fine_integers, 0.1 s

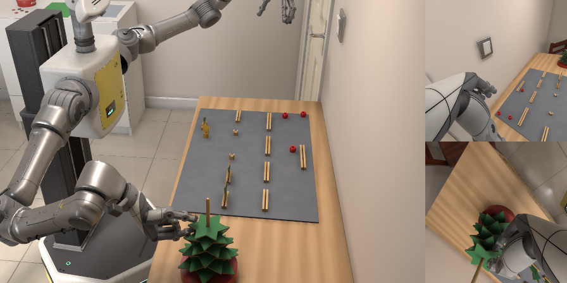R 547 -589 158, 96 28 -8, -8 -3 -100, 5, tips 16 36 134, 17 66 135, 7 48 73, -11 45 65. L 639 330 350, -22 -37 -90, -86 52 0, 104, tips 9 10 133, 25 -112 135, 6 -113 135, -11 -113 131. Base. Camera 749 -1334 893, -16 82 -55, 98 19 -1
54740,-58946,15807,-14009,10447,-9664,474,1617,3607,13406,1668,6639,13490,703,4762,7330,-1073,4495,6461,63893,33029,34984,13501,-23895,3059,10370,876,994,13308,2486,-11245,13485,648,-11259,13530,-1134,-11320,13130,0,0,0

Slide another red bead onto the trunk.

53958,-59092,15876,-14027,10429,-9660,907,1569,3169,13406,1670,7028,13492,703,4741,7887,-1072,4401,7014,63889,33031,34986,13498,-23891,3065,10370,877,991,13309,2492,-11246,13485,653,-11257,13531,-1134,-11320,13130,-1,1,0
